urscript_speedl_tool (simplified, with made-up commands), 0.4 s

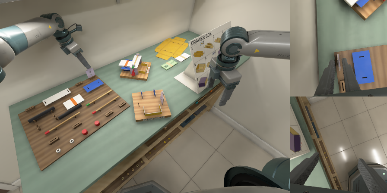R 328 452 403, 20 98 3, 16 0 -99, 100. L -346 468 645, 18 97 18, 70 0 -72, 19. Base. Camera 576, 0 76 65, 100 0 0

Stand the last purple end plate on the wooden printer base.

right: speedl(in_tool([0.000, 0.000, 0.000, 0.00, 0.00, 0.00]), a=5)
right: rq_move(56)
left: speedl(in_tool([-0.010, -0.002, 0.036, 0.00, 0.00, 0.00]), a=5)
left: rq_move(218)
set_base([0.000, 0.000, 0.000])
